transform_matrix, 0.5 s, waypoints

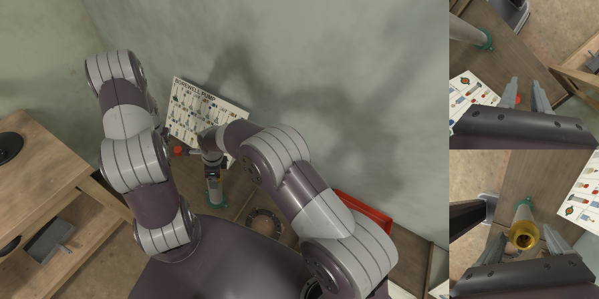R 308 208 250, 1 1 -100, 92 38 1, 78. L 307 437 248, -14 -7 -99, -42 91 -1, 29. Base. Head 24 56. Camera 7 32 936, 51 23 -83, 41 -91 0
right matrix: -0.380 0.925 0.006 0.308 0.925 0.380 0.005 0.208 0.002 0.007 -1.000 0.250; gripper: 0.078
left matrix: -0.895 -0.423 -0.143 0.307 -0.417 0.906 -0.072 0.437 0.160 -0.005 -0.987 0.248; gripper: 0.029
base: 0.000 0.000 0.000
head: 0.419 0.977

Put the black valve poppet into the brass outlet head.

right matrix: -0.381 0.925 0.004 0.303 0.925 0.381 0.000 0.187 -0.002 0.003 -1.000 0.294
left matrix: -0.891 -0.431 -0.144 0.309 -0.424 0.902 -0.075 0.434 0.162 -0.006 -0.987 0.247; gripper: 0.036
